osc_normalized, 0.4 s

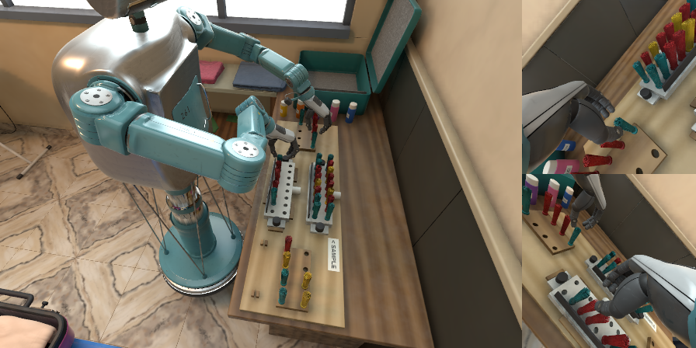R 401 59 956, 1 1 -100, 98 22 1, 31, tips 15 23 124, 22 69 126, 4 69 125. L 514 248 932, 0 0 -100, -98 19 0, 31, tips 15 -24 124, 21 -70 126, 4 -70 125. Base. Camera 454 -644 1628, -12 66 -74, 98 17 -1

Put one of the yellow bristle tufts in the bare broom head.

[0.150, -0.562, 0.007, 0.000, 0.000, 0.000, 0.35, -0.001, 0.006, 0.000, 0.000, 0.000, 0.000, 0.000, 0.000, 0.000, 0.000, 0.000, 0.000, 0.000, 0.000, 0.000, 0.35, 0.000, 0.000, 0.000, 0.000, 0.000, 0.000, 0.000, 0.000, 0.000, 0.000, 0.000, 0.000]
